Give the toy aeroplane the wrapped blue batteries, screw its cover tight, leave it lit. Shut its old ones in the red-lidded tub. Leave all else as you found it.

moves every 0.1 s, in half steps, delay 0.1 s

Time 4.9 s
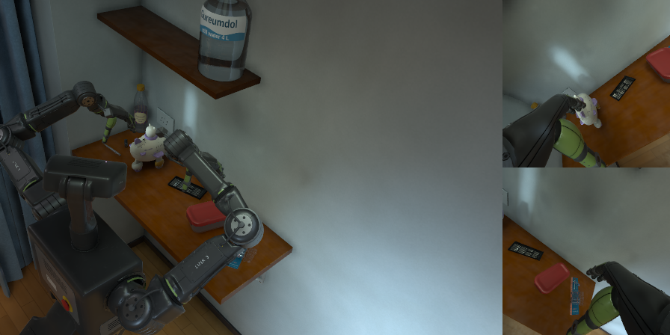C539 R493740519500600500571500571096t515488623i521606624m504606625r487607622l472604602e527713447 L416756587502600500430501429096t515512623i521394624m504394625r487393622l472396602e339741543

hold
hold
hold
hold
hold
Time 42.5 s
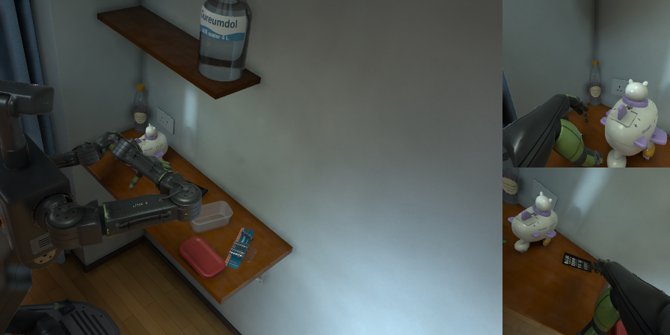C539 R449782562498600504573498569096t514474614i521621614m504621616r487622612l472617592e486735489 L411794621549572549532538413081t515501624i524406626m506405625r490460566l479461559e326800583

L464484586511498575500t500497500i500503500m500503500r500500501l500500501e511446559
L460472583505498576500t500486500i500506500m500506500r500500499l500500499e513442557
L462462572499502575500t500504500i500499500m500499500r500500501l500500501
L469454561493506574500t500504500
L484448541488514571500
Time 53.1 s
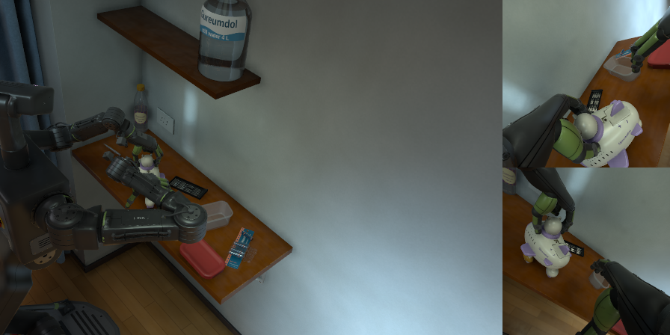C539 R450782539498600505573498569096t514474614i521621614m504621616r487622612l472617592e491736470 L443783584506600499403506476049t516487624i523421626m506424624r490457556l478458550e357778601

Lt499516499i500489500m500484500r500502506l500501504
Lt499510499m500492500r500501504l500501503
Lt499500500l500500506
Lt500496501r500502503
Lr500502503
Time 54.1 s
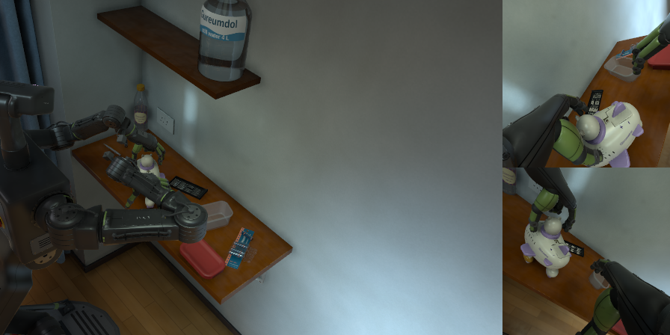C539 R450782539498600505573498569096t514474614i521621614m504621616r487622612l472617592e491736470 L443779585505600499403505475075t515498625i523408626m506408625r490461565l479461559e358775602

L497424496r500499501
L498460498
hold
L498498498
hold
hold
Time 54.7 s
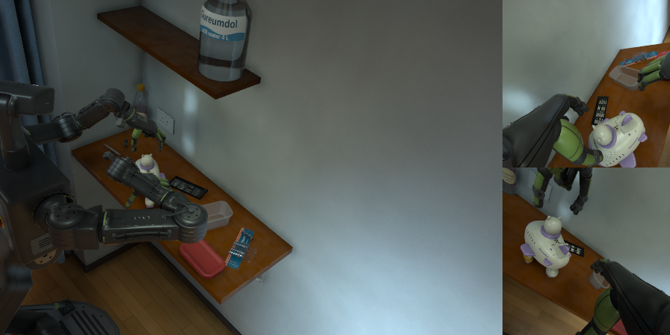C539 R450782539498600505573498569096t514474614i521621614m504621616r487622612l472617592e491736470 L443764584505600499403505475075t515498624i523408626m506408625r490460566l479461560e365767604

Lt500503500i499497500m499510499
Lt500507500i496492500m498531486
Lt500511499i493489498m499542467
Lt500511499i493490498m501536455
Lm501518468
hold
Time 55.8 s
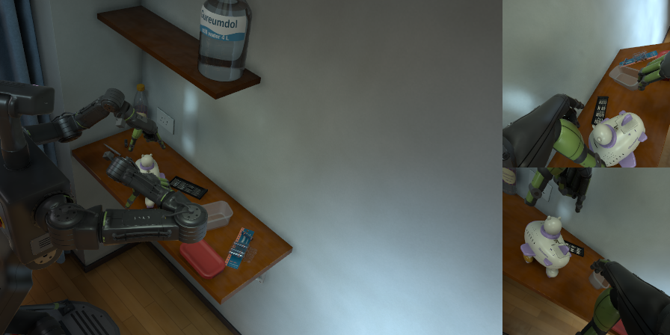C539 R450782539498600505573498569096t514474614i521621614m504621616r487622612l472617592e491736470 L443765585505600499403505474068t515510624i515396624m506457575r490460566l479461560e364768604

R496498501 L435562581500476502500t500490493i500506499
L435560579500476502500t501489485
L437560578500474502500t501490485i500506489
L439560578500474502500t501489489i500510484
L439560578501474504500t501488495i501511483
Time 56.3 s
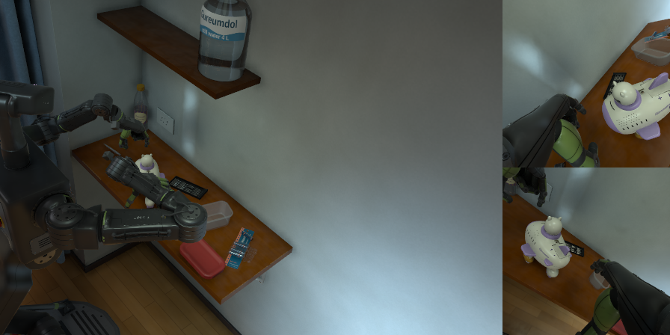C539 R450782539498600505573498569096t514474614i521621614m504621616r487622612l472617592e491736470 L427781606504600500411504454037t516486611i515412624m506457574r490460566l479461560e340776605

L439560578501474504500t501488498i501510490
L439560578500474502500t500496499i501510496
L439560576500476502500t500495500i501511500
L439560578500476502500t499503500i500503499
L439560578500474502500t499505500i500502500
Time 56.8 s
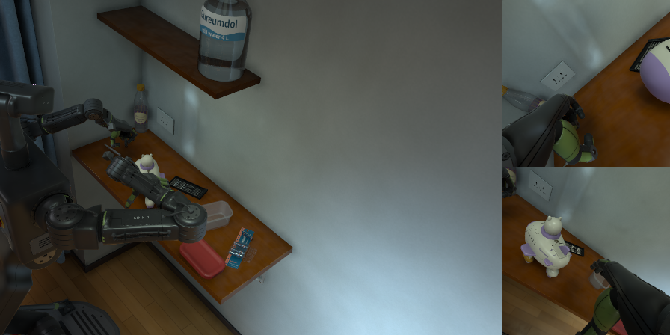C539 R450782539498600505573498569096t514474614i521621614m504621616r487622612l472617592e491736470 L411799628502600500425501434016t517474606i517430608m506457574r490460566l479461560e320778602

L439560578502474502500t500501500i500503500
L449548564502478502500t501498500
L473524532t501496500
L493504507i500502499
Lt501491497i502509496m500500498r500500498l500500498
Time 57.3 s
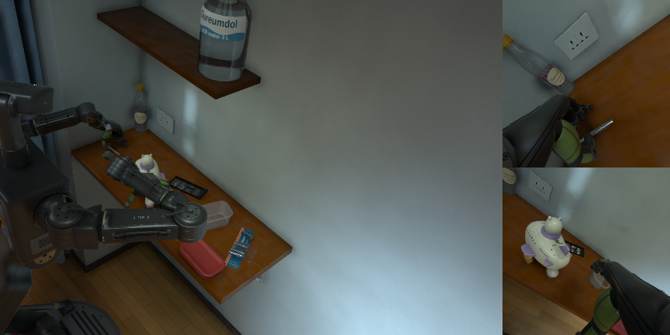C539 R450782539498600504573498569096t514474614i521621614m504621616r487622612l472617592e491736470 L397812646501600500439500421014t517474606i517434608m506457574r490460566l479461560e311778599

Lt500499500i500502500m501500500r499500500l500501500
Lt500493497i501507497m500500499r500500499l500500499
L500498498t500502502i499495502m500500502r500500501l500500501
L502516498t500502501r500500501
L503538495500504500500i499495502
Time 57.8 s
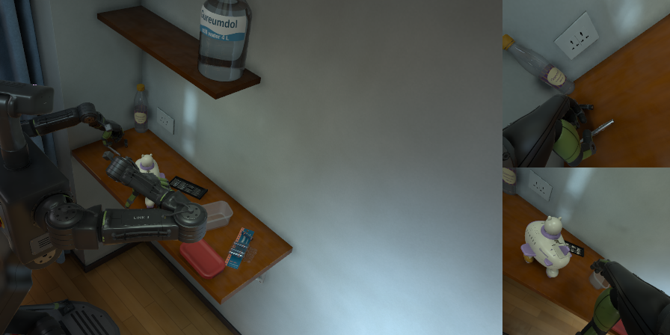C539 R450782539498600504573498569096t514474614i521621614m504621616r487622612l472617592e491736470 L397812646500600500439500421004t517468605i518440606m506457573r490460565l479461559e311778599

L503542495
L502534498
L502528498
L499524496
L497514496
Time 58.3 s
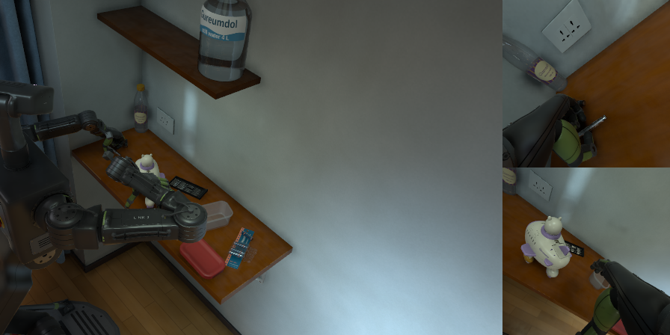C539 R450782539498600504573498569096t514474614i521621614m504621616r487622612l472617592e491736470 L398822646501600500437500422010t517471606i518435608m506457575r490460566l479461560e312782597

hold
hold
L499506496t500500501i500500502
L499500496t500496501i500503502
hold
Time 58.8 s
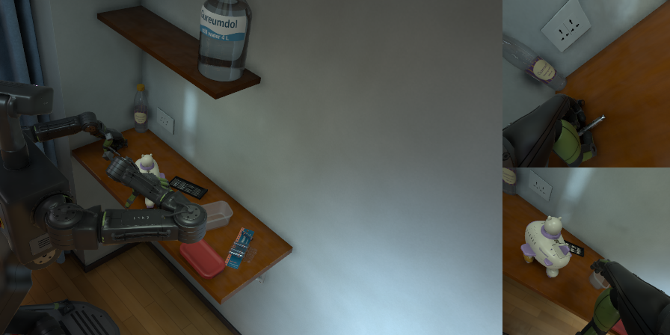C539 R450782539498600505573498569096t514474614i521621614m504621616r487622612l472617592e491736470 L398823646501600500437501422010t517471606i518435607m506457575r490460566l479461560e312782597

Lt500495500i500504501
Li500505500
L497502494
Lt500499500i501505500
Lt500504500i500504501
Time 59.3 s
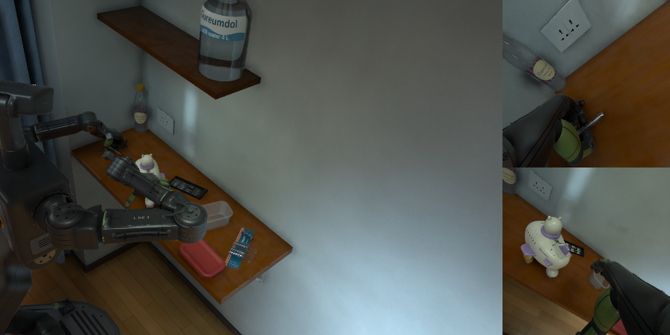C539 R450782539498600505573498569096t514474614i521621614m504621616r487622612l472617592e491736470 L398823646501600500437501422002t517466606i518440607m506457575r490460566l479461560e312782597

Lt500504500i500504501
Li500504501
L497502496i501505500
Li501505500
Lt500498499i500501499m500500499
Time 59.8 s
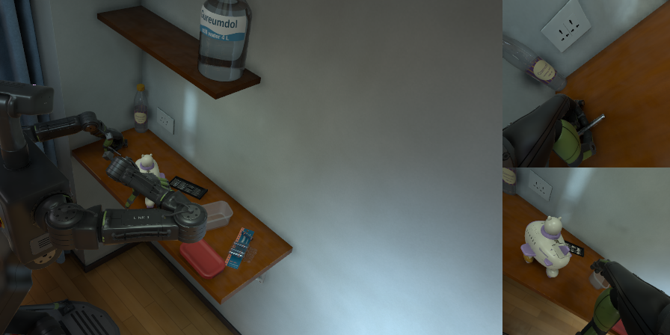C539 R450782539498600505573498569096t514474614i521621614m504621616r487622612l472617592e491736470 L398822646501600500437501422003t517469606i519446608m506457575r490460566l479461560e312782597

Lt500495499i500501499m500500497r500500497l500500498
hold
Lm500500497r500500497l501500497
Li500502500m500500497r500500497
Lm500500497l501499498
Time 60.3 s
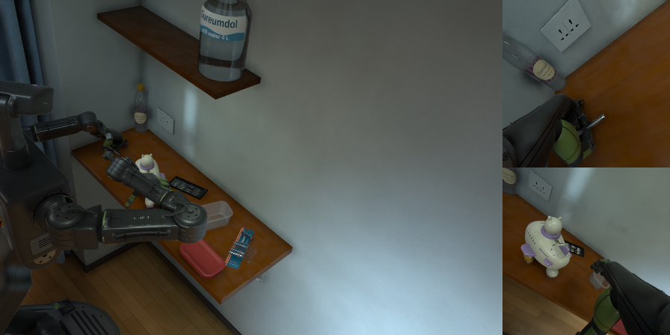C539 R450782539498600505573498569096t514474614i521621614m504621616r487622612l472617592e491736470 L398823646501600500437501422000t517466606i519447607m506457571r490460563l479461557e312782597

Lm500500497r500499497l500500498
Lm500500497l500500498
hold
hold
L498496498t500499499m500499499r500499499l500499499
L498492498
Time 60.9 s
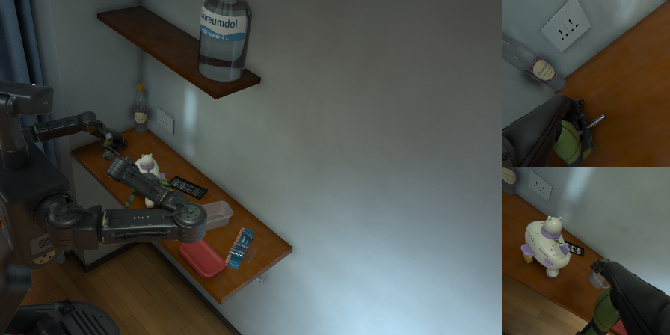C539 R450782539498600505573498569096t514474614i521621614m504621616r487622612l472617592e491736470 L398823645501600500437501422000t517466606i519447607m506457567r490459560l479460554e312782597

L500488498
L500484498t500498499i501505498
hold
hold
Li501504498
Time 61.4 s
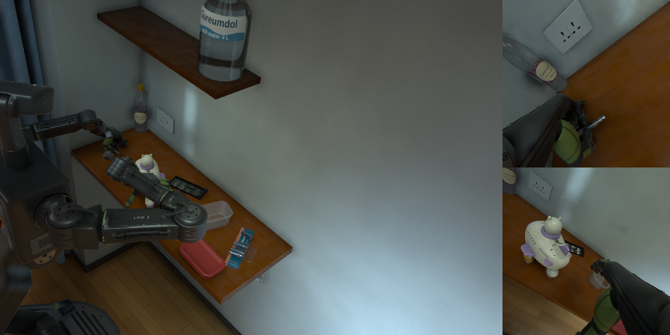C539 R450782539498600504573498569096t514474614i521621614m504621616r487622612l472617592e491736470 L398821646500600500437500422000t517466606i519447608m506456566r490458559l478459554e312781597

hold
Lt500496498i501506496
Lt501490495i502511492m500500501
L500492498t502484491i503517488m500500499
L500472498t502482489i504518486r500499499l500499499
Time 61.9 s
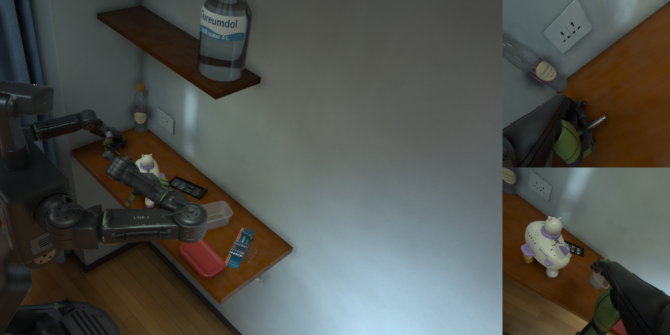C539 R450782539498600504573498569096t514474614i521621614m504621616r487622612l472617592e491736470 L398821646500600500437500422000t517465606i519447608m506456566r490458559l478459554e312781597

L500454498t502481489i504519486m500500497r500499498l500499498
L501464496i504519485m500499498
L501484496m500499498r499499498
Ll500500499
hold
L501498496500496500500
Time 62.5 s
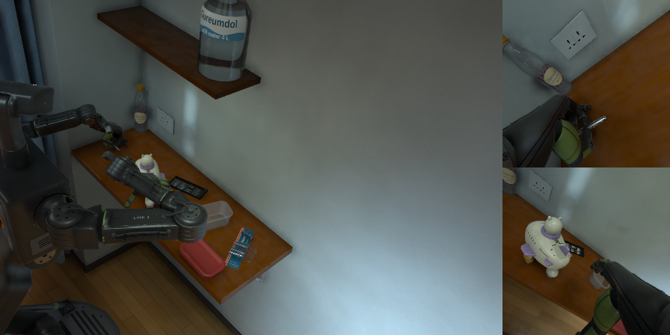C539 R450782539498600504573498569096t514474614i521621614m504621616r487622612l472617592e491736470 L398814645500600500437500422000t517465606i519448608m506455563r490457556l478458551e312779599

L509498482500476502500
L517498467500454502500
L522498460502444502500
L524500458502442502500
L522500458500442500500
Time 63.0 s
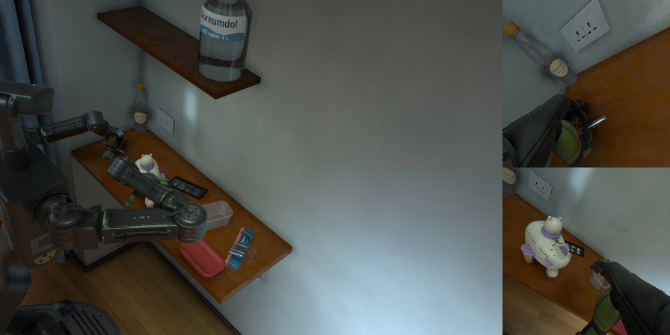C539 R450782539498600504573498569096t514474614i521621614m504621616r487622612l472617592e491736470 L402814639500600500467500406000t517465606i519448608m506455563r489457556l478458551e319784597

L522498458500442500500
L522498460500442502500
L522500460500444502500
L516500469500460502500
L511496482500478502500e532498497
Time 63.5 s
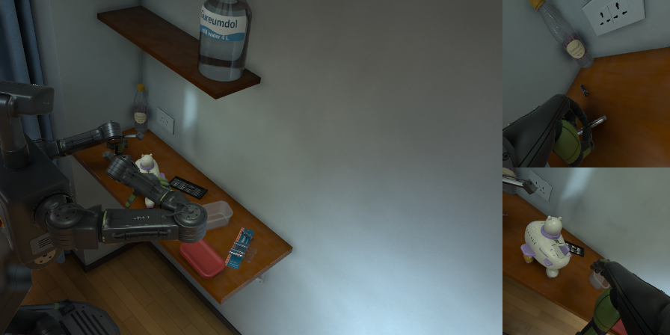C539 R450782539498600504573498569096t514474614i521621614m504621616r487622612l472617592e491736470 L408815629501600500518500402000t517465606i519448608m506455563r489457556l478458551e339792593

L520490487502490498500e510452541
L511494490502488500500e490404578
L491500497498482502500e487414565
L489502496498482502500e500456528
L500498490498486500500e510476513
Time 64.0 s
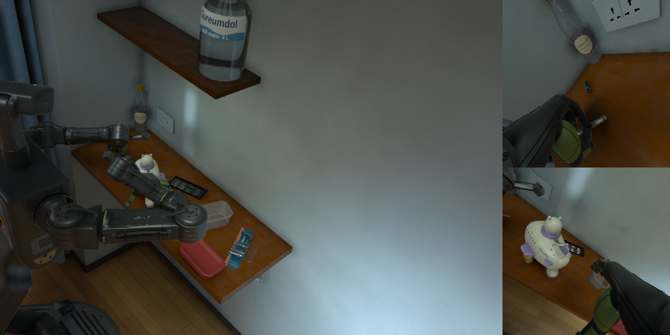C539 R450782539498600504573498569096t514474614i521621614m504621616r487622612l472617592e491736470 L410815627500600501533500406000t517465606i519448608m506455563r489457556l478458551e341779603

L506496487498488500500e515468516
L509496482500478500500e526442526
L516498473500460500500e549418529
L516506473500458500500t502482491i504519484e554424520
L508524485500476500500e533460507
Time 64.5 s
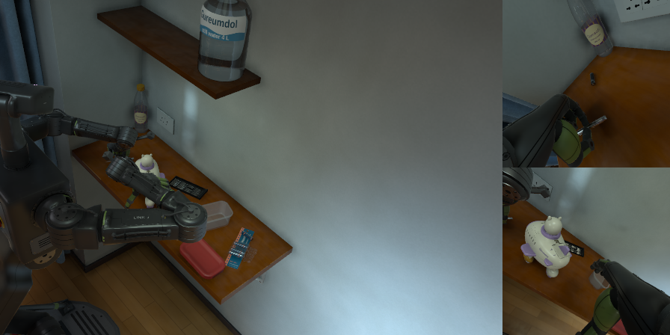C539 R450782539498600505573498569096t514474614i521621614m504621616r487622612l472617592e491736470 L412815622500600500554500416000t517465606i519448608m506455563r489457556l478458551e348766609

L499536494e512486502
L498528498e504494501
L498516500e504498499
hold
hold
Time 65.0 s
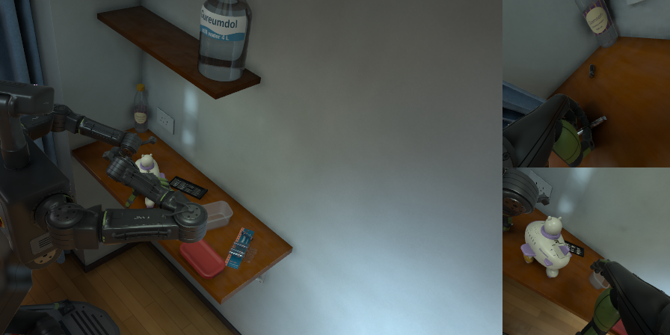C539 R450782539498600505573498569096t514474614i521621614m504621616r487622612l472617592e491736470 L412822621500600500560500420000t517465606i519448609m506455563r489457556l478458551e353760610

hold
hold
hold
hold
hold
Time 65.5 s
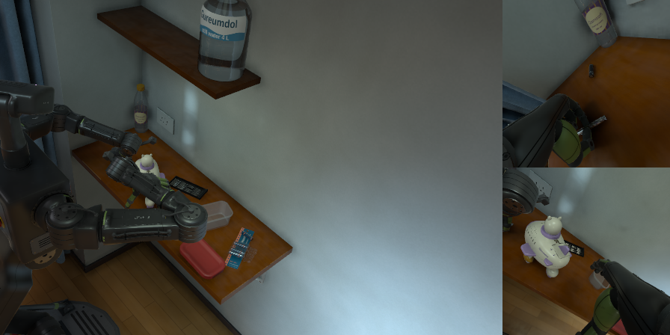C539 R450782539498600505573498569096t514474614i521621614m504621616r487622612l472617592e491736470 L413822621500600500559500420000t517465606i519448609m506455563r489457556l478458551e353760610

Lt501490495i502512491
Lt500499500i500501500
Lt500502500i500498500
Lt500504500i499496500
Lt500509499i499487499m500501502r500501502l500500501
